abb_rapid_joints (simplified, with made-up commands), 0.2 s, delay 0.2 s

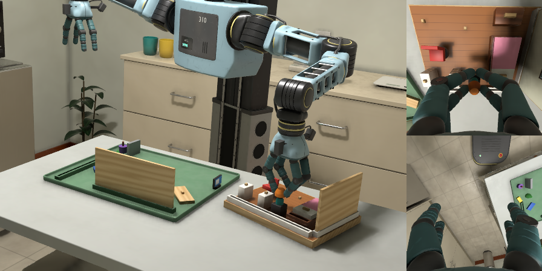R joints 119 51 -99 107 -68 98 146, 431 -196 295, 0 0 -100, 0 100 0, 112, tips 19 -66 131, 19 66 131, -19 66 131, -19 -66 131. L joints 111 101 -119 84 -94 83 80, 323 619 83, -3 0 -100, -10 99 0, 0, tips 19 10 129, 19 -6 128, -19 -17 131, -19 18 131. Torso joints 705. Base. Camera 1240 1401 577, -61 -73 -31, -78 63 6
T_ROB_R: MoveAbsJ [119.2,51.0,-99.0,107.2,-68.5,97.8,146.3], v10, fine, tool0;
T_ROB_R: g_MoveTo 111.7;
T_ROB_R: Set_thumb [18.6,-65.9,131.2];
T_ROB_R: Set_index [18.6,65.7,131.2];
T_ROB_R: Set_middle [-18.6,65.7,131.2];
T_ROB_R: Set_ring [-18.6,-65.7,131.2];
T_ROB_L: MoveAbsJ [111.3,101.2,-118.9,84.0,-93.7,83.5,80.0], v10, fine, tool0;
T_ROB_L: g_MoveTo 0.1;
T_ROB_L: Set_thumb [18.6,10.2,128.6];
T_ROB_L: Set_index [18.6,-6.1,127.5];
T_ROB_L: Set_middle [-18.6,-17.0,131.0];
T_ROB_L: Set_ring [-18.6,17.7,130.9];
Set_torso [704.8];
Set_base [0.0,0.0,0.0];

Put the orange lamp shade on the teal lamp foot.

T_ROB_R: MoveAbsJ [119.1,50.7,-99.1,106.9,-68.4,97.8,146.3], v10, fine, tool0;
T_ROB_L: MoveAbsJ [110.9,100.8,-119.6,83.4,-93.3,82.6,79.8], v20, fine, tool0;
T_ROB_L: g_MoveTo 3.2;
T_ROB_L: Set_thumb [18.6,13.7,130.1];
T_ROB_L: Set_index [18.6,-11.3,129.9];
T_ROB_L: Set_middle [-18.6,-11.7,129.8];
T_ROB_L: Set_ring [-18.6,12.6,129.8];
